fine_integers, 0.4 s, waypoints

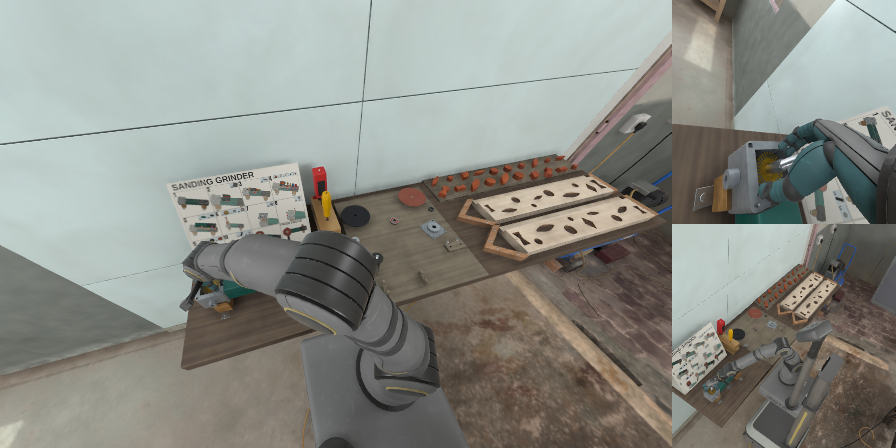R 368 401 109, 1 -1 -100, 71 70 0, 48, tips 13 8 105, 18 69 106, 3 69 106. Base. Camera 14 139 674, 63 -17 -76, -27 -96 0
36822,40145,10902,12059,28907,-59,4829,1280,827,10481,1814,6884,10573,346,6947,10585,0,0,0

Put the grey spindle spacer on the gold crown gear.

36791,40132,11872,12112,29052,-87,4970,1275,861,10479,1811,6918,10567,344,6880,10503,-8,6,3
